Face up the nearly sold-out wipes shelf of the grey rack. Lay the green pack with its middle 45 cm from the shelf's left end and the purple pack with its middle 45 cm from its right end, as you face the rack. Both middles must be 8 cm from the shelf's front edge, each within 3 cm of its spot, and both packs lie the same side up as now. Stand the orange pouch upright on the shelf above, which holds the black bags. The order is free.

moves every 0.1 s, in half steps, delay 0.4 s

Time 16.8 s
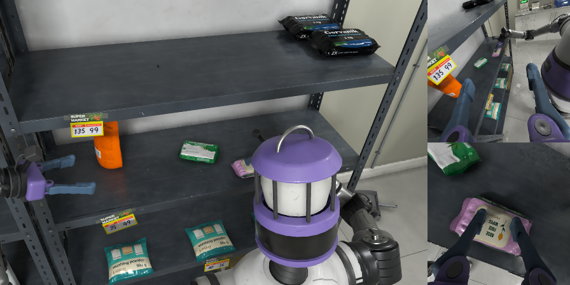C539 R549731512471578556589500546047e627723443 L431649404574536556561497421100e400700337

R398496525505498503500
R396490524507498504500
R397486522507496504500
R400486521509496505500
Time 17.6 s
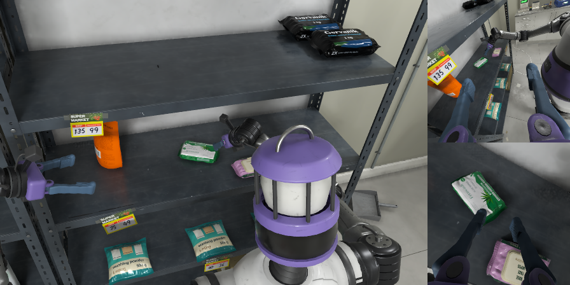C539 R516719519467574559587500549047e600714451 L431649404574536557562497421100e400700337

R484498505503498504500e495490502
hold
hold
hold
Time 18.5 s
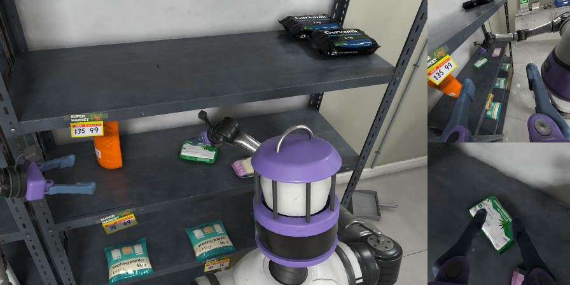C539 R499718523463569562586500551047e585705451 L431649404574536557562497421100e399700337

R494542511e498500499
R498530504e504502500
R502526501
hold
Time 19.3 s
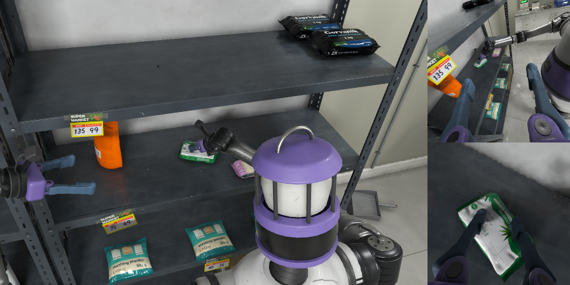C539 R495732529462568563586500551047e582707450 L431649403574536557561497421100e399700337

hold
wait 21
R501512498
R497512489499496497500
R490514476497492496500
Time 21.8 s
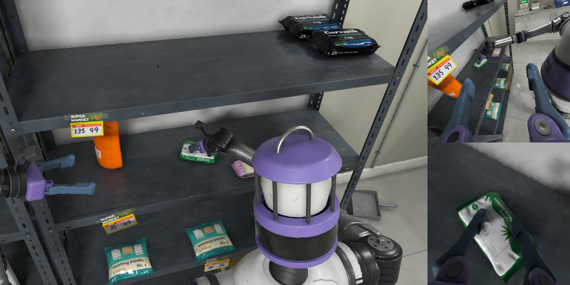C539 R495733529462567563586500551048e582707450 L431649404574536557562497421100e399700337

R478514456495486497500
R469512440495480497500
R464512431496478495500
R464512428496478495500
R464512428493478496500
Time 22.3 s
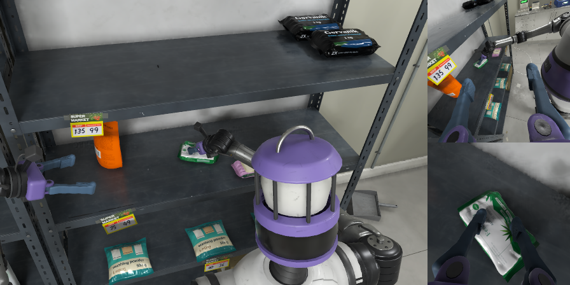C539 R494733526460568562584499555048e583708450 L431649404574536557561497421100e399700337

R464512428493476496500
R464512428494476494500
R464512428496476495500
R464512428495478497500
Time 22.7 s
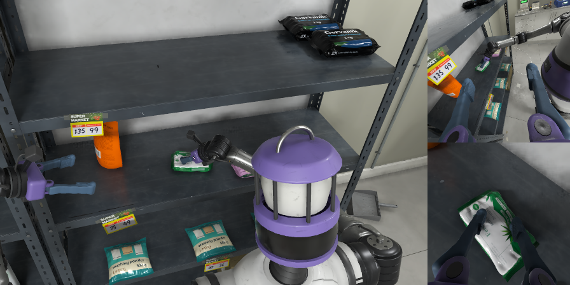C539 R487733512452570554574499567048e584710450 L431649404574536557561497421100e399700337

R466512432493478496500
R473512445496482495500
R480512462497488496500
R489510478496494498500
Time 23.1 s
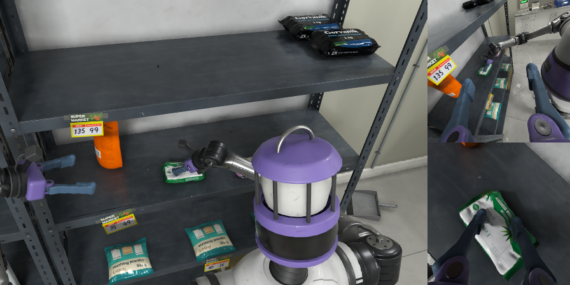C539 R479733498446572543562499579048e583712449 L431649404574536557561497421100e399700337

hold
hold
hold
hold
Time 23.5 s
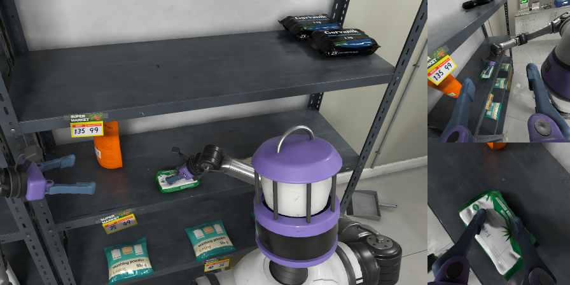C539 R474733488443574536553499585048e581712448 L431649404574536557561497421100e399700337

hold
hold
hold
hold
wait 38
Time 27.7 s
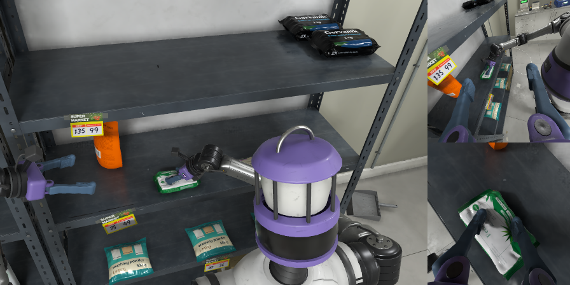C539 R474733488443574536553500585048e581712448 L431649404574536557562497421100e399700337

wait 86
R500498496 L503508511500496500500
R501482494498498499506 L509516525500490500500
R511458492 L515528544503482499500
R527436487500500500527 L523540560503474499500
R552440475 L527546569503468499500
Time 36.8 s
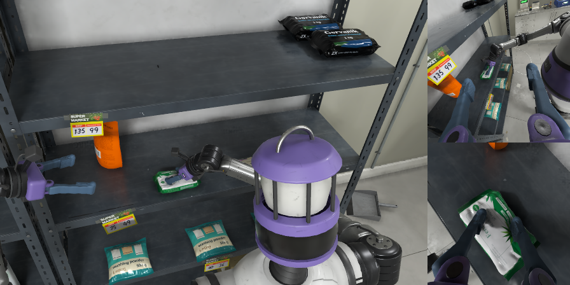C539 R474733488443574536553500585048e581712448 L431649404574536557562497421100e399700337

R572454464498500499531 L525548572503464499500
R583468458e568510509 L523546571502464501500
R586476458499500497511 L520544568502464501500e504510497
R587478456 L519540562502462501500
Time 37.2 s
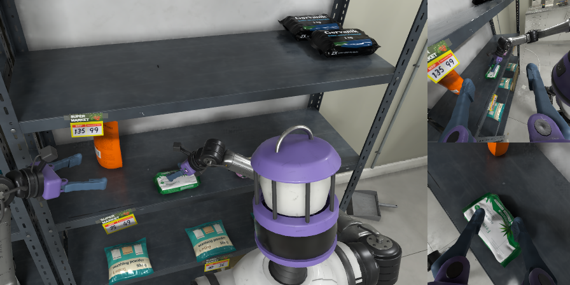C539 R477725486443574535552500585064e583709450 L434655413566535566571497430100e401705336

R587478456498498499500 L516538559502462501500
R583480460 L514536555499464502500
R573484466 L511534551499464502500
R550490475497500496500 L509532550499464502500
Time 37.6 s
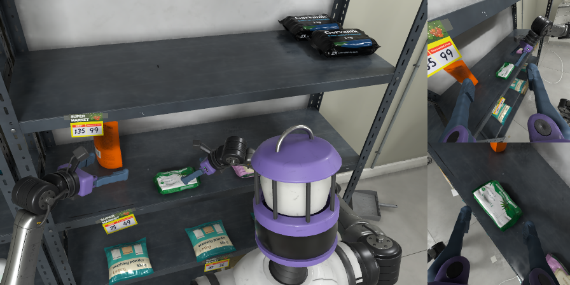C539 R494717477443574535552500585100e598710452 L439666429546534582588499452100e402709335

R529492484 L509532548497464501500
R514496494 L506530544497462501500
R505500498 L505526541497462501500
L504524539497464501500
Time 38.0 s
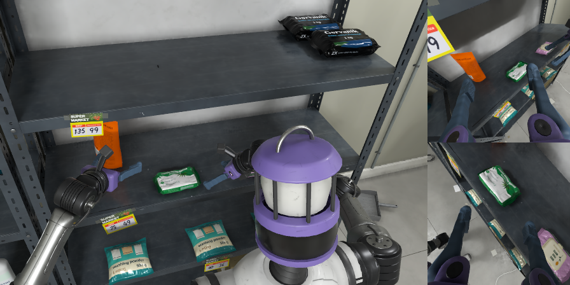C539 R512712468443574535552500586100e613711452 L443674441521535591597500478100e401707338

L503524536496464500500
L503524536496464498500
L503524538498464499500
L500524538497464501500e535496566
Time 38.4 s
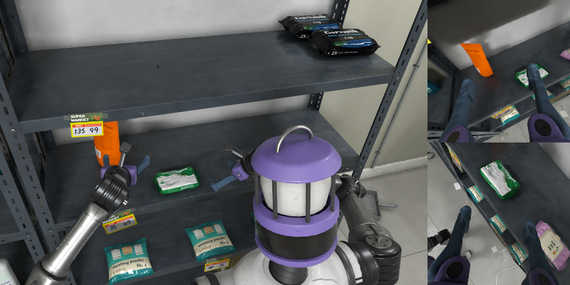C539 R516711466444575534552500586100e616710452 L445680451495537593600500506100e404710354

L500526538499464502500e528480558
L500530543502464501500e513452548
L497532548504464502500e504420543
L491534554504466505500e507406542
